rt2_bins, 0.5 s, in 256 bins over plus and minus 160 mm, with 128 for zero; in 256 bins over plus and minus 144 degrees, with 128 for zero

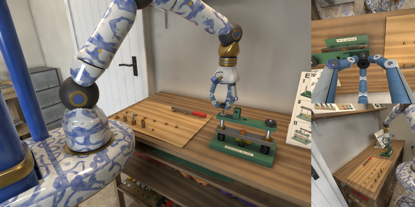R 508 -222 181, 0 0 -100, 40 92 0, 25, tips 0 -21 146, 18 10 146, -17 10 146. Base. Camera -104 -559 464, 59 72 -38, 76 -65 -6

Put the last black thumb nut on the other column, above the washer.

0 128 128 120 128 128 128 237 128 128 128 128 128 128 128 128 128 128 128 128
